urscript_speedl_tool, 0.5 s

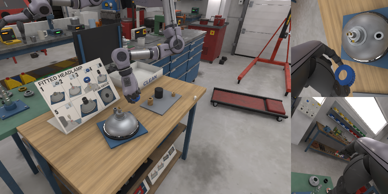R -680 207 891, -40 90 -18, -82 -43 -36, 96, tips 15 -12 123, 26 105 124, 5 106 125, -16 106 122, -40 102 103. L -55 476 749, 41 81 41, 5 -47 88, 28, tips 14 -16 124, 23 -73 126, 5 -45 62, -12 -43 56, -28 -40 50. Base. Camera 649, 0 54 84, 100 1 0

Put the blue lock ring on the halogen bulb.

speedl(in_tool([0.000, 0.000, 0.000, 0.00, 0.00, 0.00]), a=5) # right
rq_move(0) # right
set_thumb([0.000, 0.000, 0.000]) # right
set_index([0.000, 0.000, 0.000]) # right
set_middle([0.000, 0.000, 0.000]) # right
set_ring([0.000, 0.000, 0.000]) # right
set_little([0.000, 0.000, 0.000]) # right
speedl(in_tool([0.073, -0.054, -0.089, 0.34, 0.57, -0.93]), a=5) # left
rq_move(222) # left
set_thumb([0.000, 0.000, 0.000]) # left
set_index([0.000, 0.000, 0.000]) # left
set_middle([0.000, 0.000, 0.000]) # left
set_ring([0.000, 0.000, 0.000]) # left
set_little([0.000, 0.000, 0.000]) # left
set_base([0.000, 0.000, 0.000])
